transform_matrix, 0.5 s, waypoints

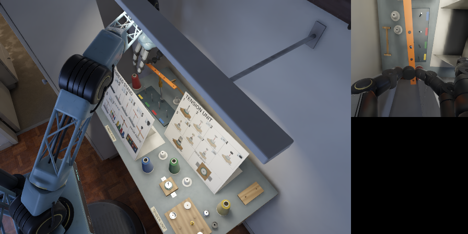R 709 502 1145, 2 2 -100, -99 -13 -2, 21, tips 0 -24 175, 30 103 173, 0 20 177, -30 94 176. Base. Camera 419 -375 1982, 23 51 -83, 90 -44 -2
matrix: 0.130 -0.991 0.022 0.709 -0.991 -0.130 0.017 0.502 -0.014 -0.024 -1.000 1.145; gripper: 0.021; thumb: 0.000 -0.024 0.175; index: 0.030 0.103 0.173; middle: 0.000 0.020 0.177; ring: -0.030 0.094 0.176
base: 0.000 0.000 0.000

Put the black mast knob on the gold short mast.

matrix: 0.138 -0.990 0.001 0.708 -0.990 -0.138 -0.003 0.495 0.003 0.000 -1.000 1.140; gripper: 0.006; thumb: 0.000 -0.005 0.167; index: 0.030 0.108 0.170; middle: 0.000 -0.009 0.164
